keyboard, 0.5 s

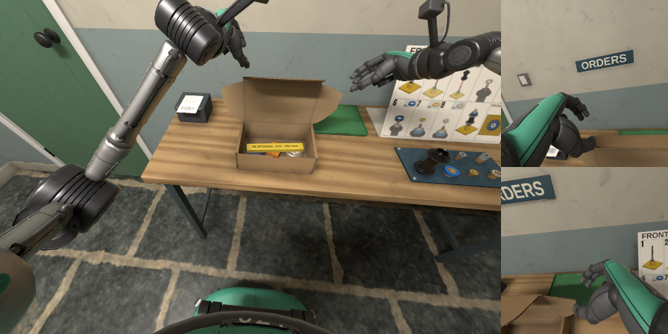R 290 270 507, -62 74 26, 37 -1 93, 38, tips 15 20 125, 24 73 125, 7 73 126, -10 41 66, -21 39 60. L -21 182 478, 38 77 51, 28 43 -86, 38, tips 15 -20 124, 23 -73 125, 7 -73 126, -10 -40 66, -22 -39 59. Base. Head 5 45. Camera 508, -1 79 62, 100 1 0

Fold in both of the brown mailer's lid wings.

L> a59 f58 w44 k15 e7 l11 x1
